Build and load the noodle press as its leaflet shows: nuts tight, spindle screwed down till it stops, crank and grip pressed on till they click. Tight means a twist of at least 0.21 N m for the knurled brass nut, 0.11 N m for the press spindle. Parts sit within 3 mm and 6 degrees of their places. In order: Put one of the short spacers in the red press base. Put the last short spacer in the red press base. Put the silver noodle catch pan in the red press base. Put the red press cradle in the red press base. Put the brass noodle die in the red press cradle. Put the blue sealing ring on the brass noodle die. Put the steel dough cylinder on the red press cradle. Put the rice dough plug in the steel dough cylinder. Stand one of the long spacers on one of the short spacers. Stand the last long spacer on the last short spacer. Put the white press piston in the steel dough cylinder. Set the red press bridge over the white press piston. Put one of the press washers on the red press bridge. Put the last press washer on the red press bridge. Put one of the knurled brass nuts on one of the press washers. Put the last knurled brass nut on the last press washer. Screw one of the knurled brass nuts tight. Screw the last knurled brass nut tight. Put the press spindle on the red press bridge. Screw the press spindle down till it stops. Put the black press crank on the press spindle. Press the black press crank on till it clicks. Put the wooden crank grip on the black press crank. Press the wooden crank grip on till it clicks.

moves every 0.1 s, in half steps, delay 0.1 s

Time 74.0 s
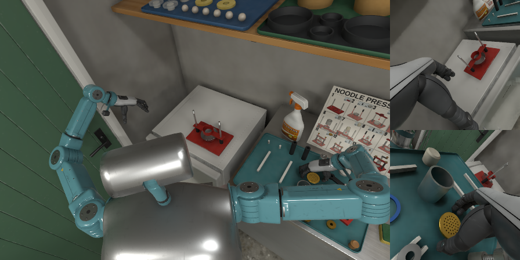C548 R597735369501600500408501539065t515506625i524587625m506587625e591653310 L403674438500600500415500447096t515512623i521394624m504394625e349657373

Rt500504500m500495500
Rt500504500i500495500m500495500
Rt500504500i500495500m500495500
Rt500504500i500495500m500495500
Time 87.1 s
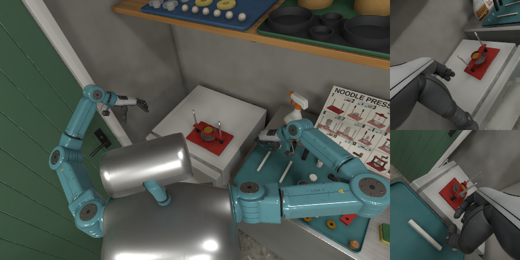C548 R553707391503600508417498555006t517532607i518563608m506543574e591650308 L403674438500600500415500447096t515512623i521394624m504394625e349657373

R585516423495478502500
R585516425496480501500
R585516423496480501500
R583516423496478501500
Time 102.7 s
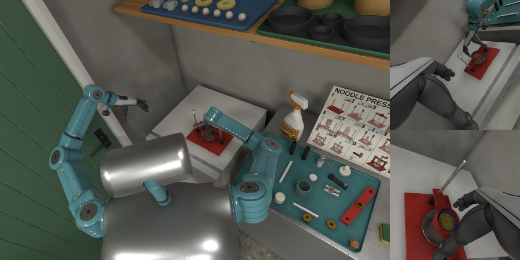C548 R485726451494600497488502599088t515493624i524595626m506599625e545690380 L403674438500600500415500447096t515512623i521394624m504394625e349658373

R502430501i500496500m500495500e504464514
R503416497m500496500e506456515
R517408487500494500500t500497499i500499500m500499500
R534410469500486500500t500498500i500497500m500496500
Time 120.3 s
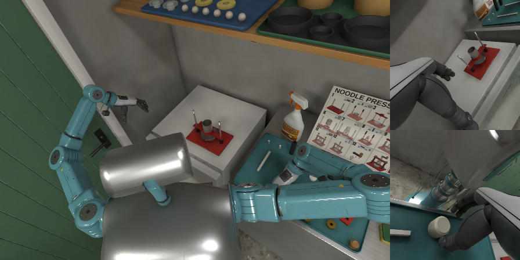C548 R555727350500600500407500462056t515511624i523583625m507583625e588638307 L403674438500600500415500447096t515512623i521394624m504394625e349657373

R502528494
R501522498
R500514500
hold
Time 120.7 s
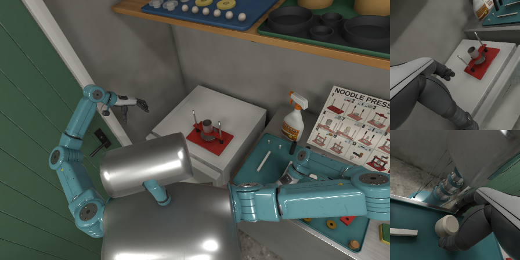C548 R555731349500600500407500462056t515511624i523583625m507583625e589639308 L403674438500600500415500447096t515512623i521394624m504394625e349657373

R500502500
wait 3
Rt500505500i500495500m500495500
hold
Ri500495500m500495500
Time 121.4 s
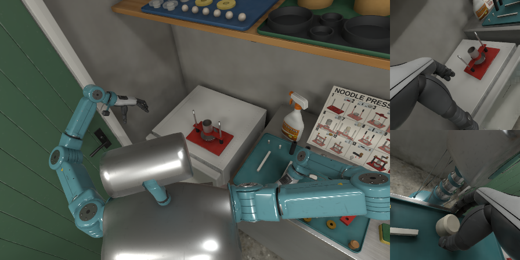C548 R555732349500600500407500462050t515514624i523579625m507579625e589640308 L403674438500600500415500447096t515512623i521394624m504394625e349657373

Rt500504500i500495500m500495500
Rt500504500i500495500m500495500
Rt500504500i500495500m500495500
Rt500504500i500495500m500495500
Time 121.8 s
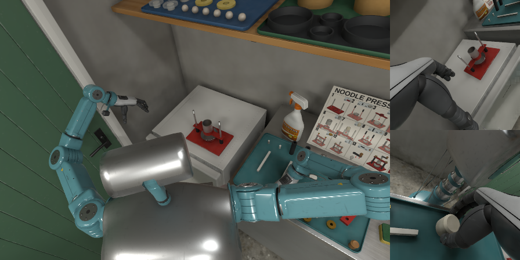C548 R555732349500600500407500462039t515519624i523573625m507574625e589640308 L403674438500600500415500447096t515512623i521394624m504394625e349657373

Rt500504500i500495500m500495500
Rt500499500i500499500m500495500
Rt500502499i500499499m500499499
Rt500507499i500497499m500498499
Rt500509499
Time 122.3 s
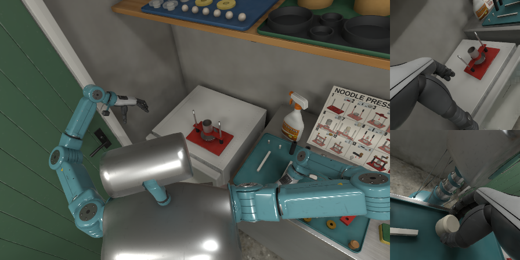C548 R555732349500600500407500462036t515519624i524571625m507570625e589640308 L403674438500600500415500447096t515512623i521394624m504394625e349657373

R500496500
R500488500i500496500m500497499
R499478502
R496466505500502500500
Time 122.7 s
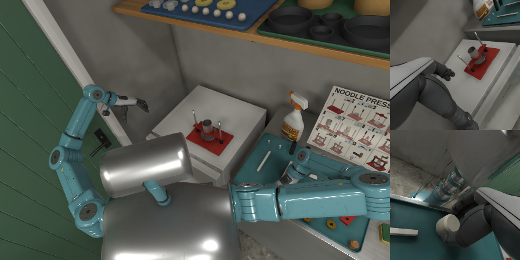C548 R555730349500600500407500462033t515522624i524570625m507570625e588639307 L403674438500600500415500447096t515512623i521394624m504394625e349657373

R487460521500508500500
R474458540500518500500
R460460560500526500500
R449464576500532500500t501507499i499495499m499496499
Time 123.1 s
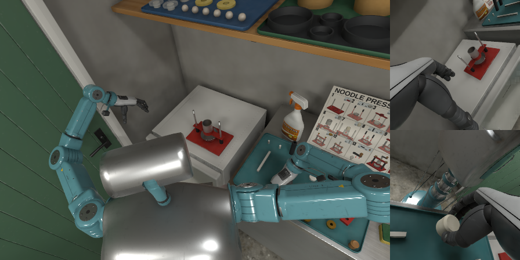C548 R551722355501600500404501471032t515522624i524570626m507570625e588638307 L403674438500600500415500447096t515512623i521394624m504394625e349657373

R443466586500536500500
R443466588499538502500
R443466588501538503500
R441466588502538501500
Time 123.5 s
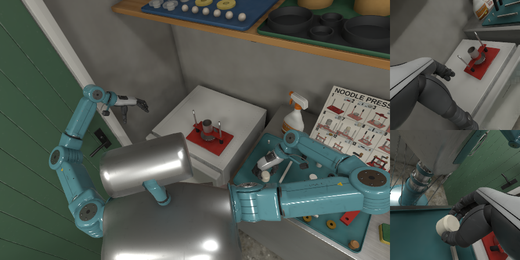C548 R540714372501600499400501496031t515522624i524569625m506569625e591647317 L403674438500600500415500447096t515512623i521394624m504394625e349657373

R440464589502538501500
R440464589500538500500
R440466589500538500500
R440466589502538501500
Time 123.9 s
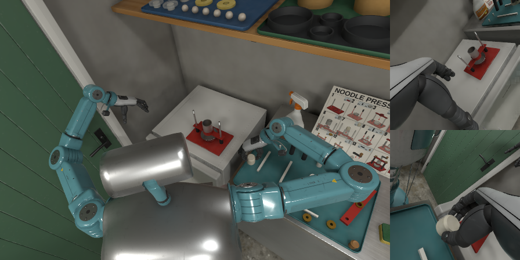C548 R527707391501600499403501522031t515522624i524569625m506568625e590665332 L403674438500600500415500447096t515512623i521394624m504394625e349657373

R442464590502538501500
R441464588502538501500
R441464588500538500500
R441466588500538500500
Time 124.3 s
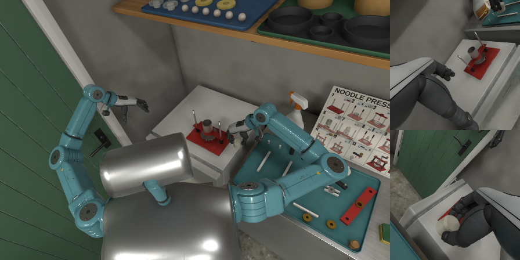C548 R515700409500600500412500548031t515523624i524568625m506568625e580676353 L403674438500600500415500447096t515512623i521394624m504394625e349657373

R441466588501538498500
R441466588503538499500
R443466588503538499500
R443466588503538499500
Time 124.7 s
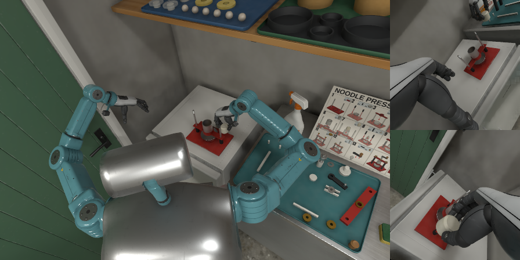C548 R502692428500600499428501570031t515523624i524568625m506568625e566676372 L403674438500600500415500447096t515512623i521394624m504394625e349657373

R443468588500536500500
R443472586500536500500
R448488579503534499500
R455510569503530499500
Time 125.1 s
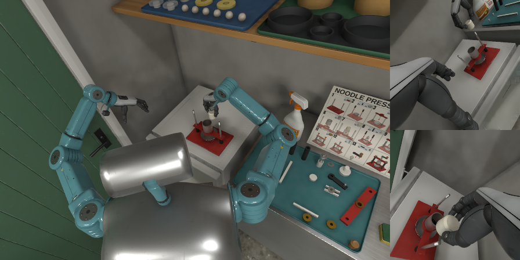C548 R490686446500600498449501586030t515523624i524568625m506568625e548671384 L403674438500600500415500447096t515512623i521394624m504394625e349657373

R467534552503522499500
R481554536503514499500
R491568520503508499500e494526498
R497572508500504500500e504530493
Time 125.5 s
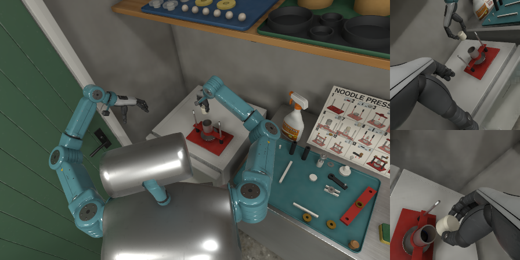C548 R484693456500600499462501592030t515523624i524568625m506568625e541673387 L402674438500600500415500447096t515512623i521394624m504394625e349657373

R501568503500502500500
R503562499t502506499m501498500
R501550498
R500534500
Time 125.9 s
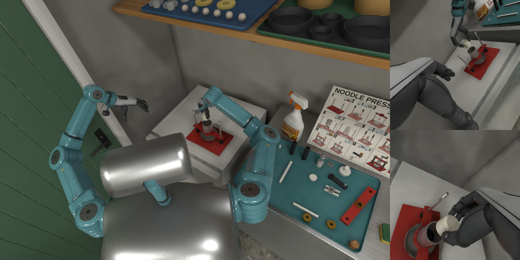C548 R484707456500600499463501593030t516523624i524568625m507568625e543680385 L403674438500600500415500447096t515512623i521394624m504394625e349657373

R500518500
R500506500
hold
hold
